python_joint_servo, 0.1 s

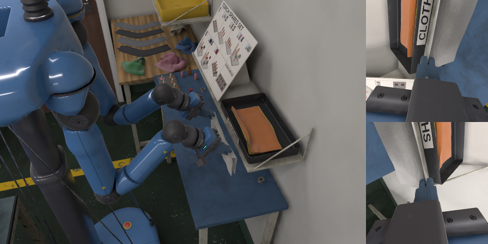R joints 1 -4 141 -2 -84 -88, 512 -232 352, 79 -5 -61, 60 -4 80, 2. L joints -42 11 123 -29 -88 -63, 523 -36 350, 79 -5 -62, -61 4 -79, 3. Torso joints 802. Base. Camera 182 -937 1196, 18 71 -68, 96 -28 -4
right.servo_j([0.022, -0.073, 2.459, -0.030, -1.467, -1.539])
right.gripper.move(0.002)
left.servo_j([-0.731, 0.186, 2.143, -0.507, -1.543, -1.104])
left.gripper.move(0.003)
torso.move(0.802)
base.move(0.000, 0.000, 0.000)

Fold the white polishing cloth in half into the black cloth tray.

right.servo_j([0.015, 0.010, 2.499, -0.035, -1.562, -1.536])
right.gripper.move(0.003)
left.servo_j([-0.716, 0.244, 2.182, -0.509, -1.598, -1.162])
